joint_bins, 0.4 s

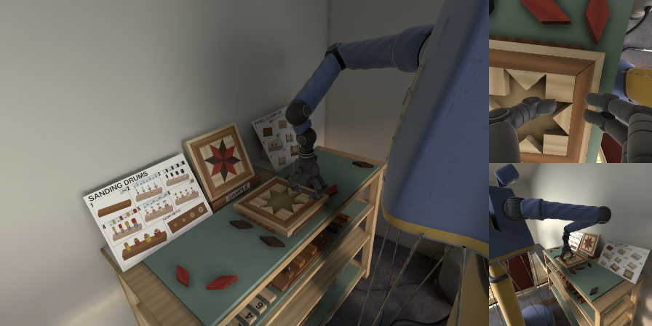R joints 82 47 -112 131 -72 -23 3, 482 -216 75, 0 0 -100, -98 20 0, 43, tips 0 -34 159, 15 32 160, -15 32 161. Torso joints 883. Camera 132 752 773, 49 -74 -46, -86 -51 -10

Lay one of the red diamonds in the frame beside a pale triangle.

126 174 121 140 134 119 75 72 128 128 128 128 128 128 128 128 128 128
